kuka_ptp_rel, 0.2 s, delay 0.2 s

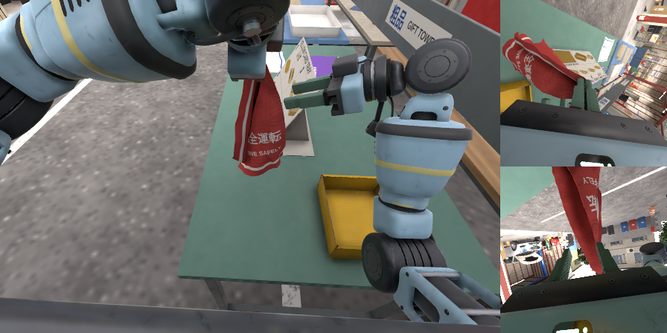R joints 61 -1 -1 105 59 -101 150, 540 -64 1161, 32 86 -41, -94 35 0, 47. L joints 114 16 -72 104 -130 102 -13, 542 22 1229, 77 0 -64, 64 0 77, 2. Torso joints 476. Base. Camera 144 4 1395, 66 3 -75, 5 -100 0

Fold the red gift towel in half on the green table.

R: PTP_REL {A1 -0.03, A2 6.69, A3 -0.92, A4 -0.65, A5 8.53, A6 1.23, A7 -0.18}
R: GRIP(51.7)
L: PTP_REL {A1 0.28, A2 0.65, A3 0.18, A4 0.95, A5 0.59, A6 0.37, A7 0.25}
L: GRIP(0.0)
